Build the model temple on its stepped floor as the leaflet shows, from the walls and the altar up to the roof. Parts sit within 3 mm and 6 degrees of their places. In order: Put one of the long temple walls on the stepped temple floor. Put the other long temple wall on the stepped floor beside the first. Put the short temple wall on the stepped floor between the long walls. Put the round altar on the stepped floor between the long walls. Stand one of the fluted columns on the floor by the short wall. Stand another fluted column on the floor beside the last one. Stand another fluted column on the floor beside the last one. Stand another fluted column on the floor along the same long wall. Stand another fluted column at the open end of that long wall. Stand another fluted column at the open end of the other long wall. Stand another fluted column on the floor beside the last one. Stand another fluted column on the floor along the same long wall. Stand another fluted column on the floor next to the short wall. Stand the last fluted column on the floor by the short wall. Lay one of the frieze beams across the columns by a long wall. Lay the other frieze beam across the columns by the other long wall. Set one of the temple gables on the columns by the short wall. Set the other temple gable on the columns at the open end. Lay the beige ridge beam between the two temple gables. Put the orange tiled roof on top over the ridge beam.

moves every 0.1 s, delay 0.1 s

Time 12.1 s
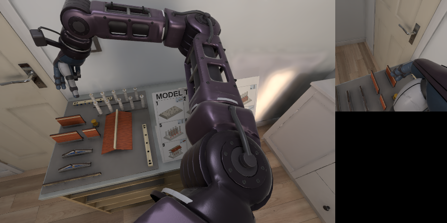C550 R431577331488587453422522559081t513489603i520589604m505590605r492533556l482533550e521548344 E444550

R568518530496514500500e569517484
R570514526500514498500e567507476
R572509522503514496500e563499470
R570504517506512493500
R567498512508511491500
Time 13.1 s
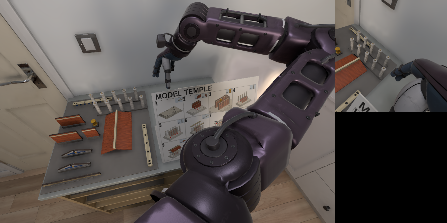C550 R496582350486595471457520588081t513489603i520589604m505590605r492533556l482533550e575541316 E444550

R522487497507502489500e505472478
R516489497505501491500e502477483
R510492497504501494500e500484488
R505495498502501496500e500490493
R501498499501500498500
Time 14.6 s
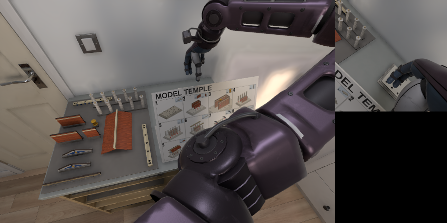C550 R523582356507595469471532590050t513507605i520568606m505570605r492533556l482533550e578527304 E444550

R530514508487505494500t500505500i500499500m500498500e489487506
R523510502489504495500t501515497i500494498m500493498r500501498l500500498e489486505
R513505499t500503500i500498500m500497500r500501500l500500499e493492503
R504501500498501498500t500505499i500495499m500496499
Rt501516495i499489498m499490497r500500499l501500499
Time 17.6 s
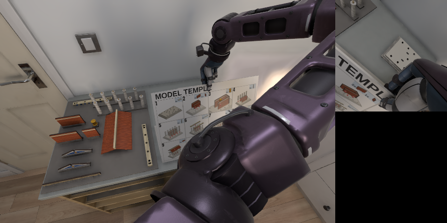C550 R536595354511587452480549585000t513530604i522540605m507541605r492534552l483533547e575523306 E444550

hold
Rr500500498l500500498
R499499498
R500499495r500500498l500500498
R501500490500501500500
R503500485500502500500
R504499482500503500500
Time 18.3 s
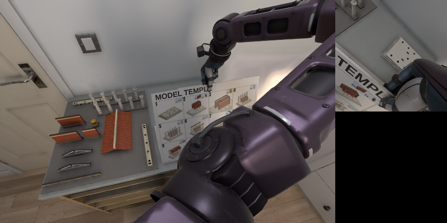C550 R536595353510587452481549585000t514530604i523540605m507541605r492534549l482533544e575522304 E444550

R505499481500503500500i494490495r500501499l500501500
R504499483
R503499487500501500500
R501499492500501500500
hold
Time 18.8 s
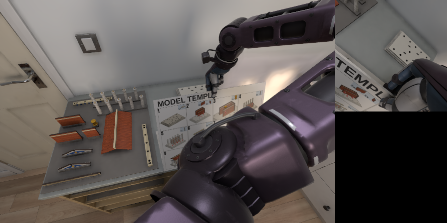C550 R538595345509587452484549586000t514530604i522540605m507541605r492534548l482534544e577519297 E444550

R498500499t502512496i497495498m498495497
Rt500501500i500499500m500499500
Rt500498500i500502501m500502500
Rt500496500i501503501m501504500
Rt500492499i499511499m502515500r500500502l500500501
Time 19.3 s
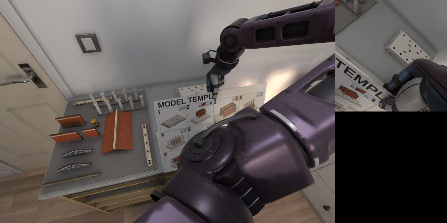C550 R539595344508587452485549586001t514528605i523541605m507542606r492535548l482534544e577519296 E444550

Rt500489500i497518498m500516499r500500503
Rt499495500i497515496m498511499r500499503l500499504
Rt499500501i498508500m498503500r500499505l500499503
R499499500i500501501
R499497501t500502500i500498502m499499500r499501503l500500501
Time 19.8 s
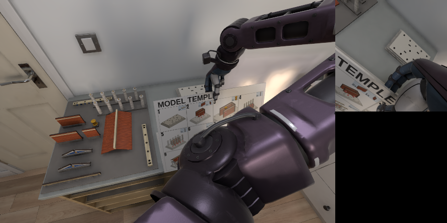C550 R539595344508587452485549586026t513520604i520559603m506558605r492534552l482533547e577519296 E444550

R498493503r500500501l500500501
R497487506r500500501l500500501
R497483509r500500501l500500501
R497483509l501500501
R497486507l501500501
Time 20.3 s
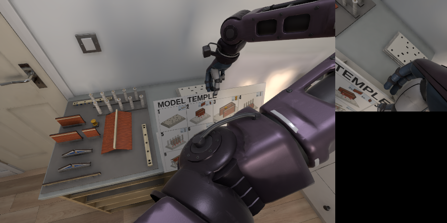C550 R538591347508587452484549586022t513522604i520557605m505557605r492534555l482533548e577518297 E444550

R498492504l500500501
Rl500500501
hold
hold
R487497506502500500500t500502500i500499500
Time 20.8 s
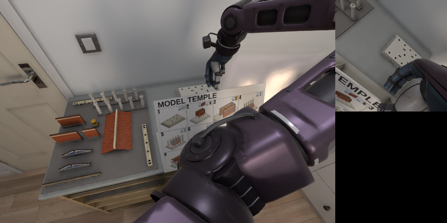C550 R538587349508587452484549586022t513522604i520557605m505557605r492534555l482533550e576518297 E444550

R473494513504500501500t500509498i499496499m500497499r500500499l500500499
R460493520506500501500t500504499i500498500m500499500r500500499l501500500
R454493524508499502500t501510498i499495499m500495499r500500498l500500499
R456495523509499502500t500501500i501500500m500500501r500500501l500500501
R464497518508500502500t501507498i500496499m500496499r500500499l500500499
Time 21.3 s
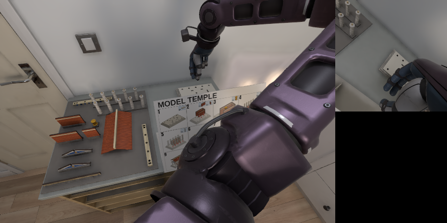C550 R522584358507591460483541590010t513530603i519553605m505553604r492534554l482533549e571518307 E444550

R478498510t499493502i501502501m500502501r500500501l500500501
Ri500502501
R498500499501500500500m500502501
R500500499
Rt500499500
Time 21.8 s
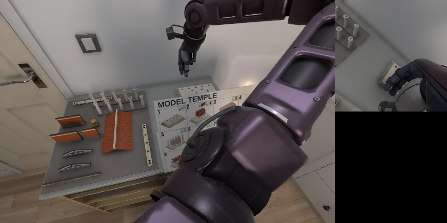C550 R514584362506594465483535592017t512525605i520554605m505555605r492534555l482533550e567520313 E444550

hold
R499504500499501501500
R498512501497503503500e504513506
R496521502495505506500e506524511
R492530503493507507500e506533516
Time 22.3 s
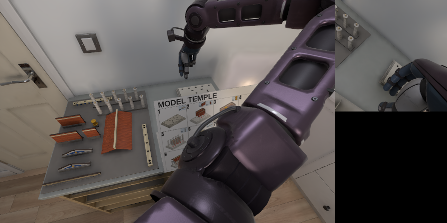C550 R514587362502593463484537592018t512524605i520554605m505555605r492534555l482533550e568521314 E444550

R486538502491507508500e503541520
R477545500489507508500e497547524
R466549497488506507500e488552528
R454550494488504506500e479552530
R443548490489501504500e467548533
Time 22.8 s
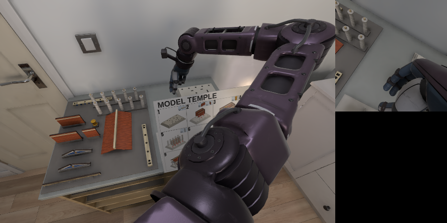C550 R503608362485583447489552585018t512524605i520554605m505555605r492534555l482533550e567543325 E444550

R434542487491498501500
R429534484494496498500
R429525483498495497500e441529525
R430515484502493495500e435505522
R435504488507493494500e435490517
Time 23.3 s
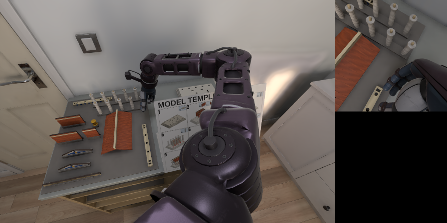C550 R469627355489576436485562577018t512524605i520554605m505555605r492534555l482533550e543565340 E444550

R442495492511493494500e438486511
R450491494513494494500e445485505
R459487498514496495500e453482501
R467485500513497496500
R475486502511497497500
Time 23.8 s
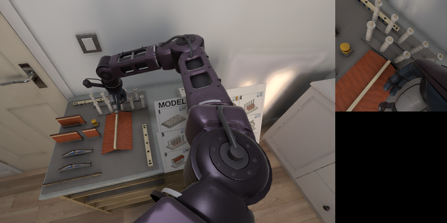C550 R443625353504587452483548586018t512524605i520554605m505555605r492534555l482533550e513558345 E444550

R483489502509498498500e479483496
R491492500
R497495499502500500500
hold
hold
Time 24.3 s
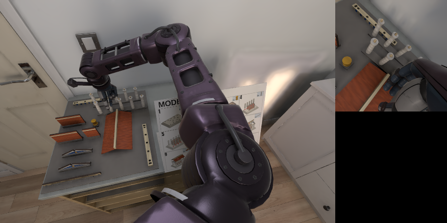C550 R437620354507592461482540590018t512524605i520554605m505555605r492534555l482533550e504551344 E444550

hold
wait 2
R501500498
R502500498
hold
hold
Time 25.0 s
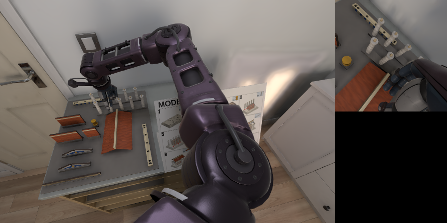C550 R437620354507592461482540590018t512524605i520554605m505555605r492534555l482533550e504551344 E444550

hold
R488501493502500500500
R475504487504500500500
R462507481508500501500
R454508477511500502500
R451509475512499503500
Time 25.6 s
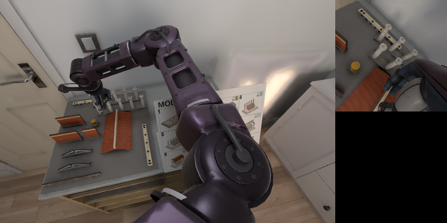C550 R428622350507594466481535592018t512524605i520554605m505555605r492534555l482533550e495552342 E444550

R451510475512499503500e450506477
R451510475512500503500e450507472
R451510475512500503500e452510468
R456508477511500503500
R462507479511500502500
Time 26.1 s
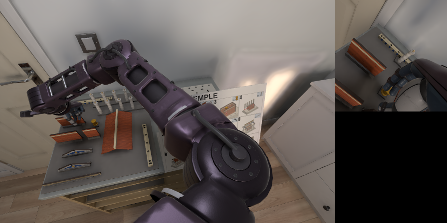C550 R403628339503599486480514597018t512524605i520554605m505555605r492534555l482533550e470556329 E444550

R470508484510500502500
R479508489507500502500
R489505494504500502500
hold
hold
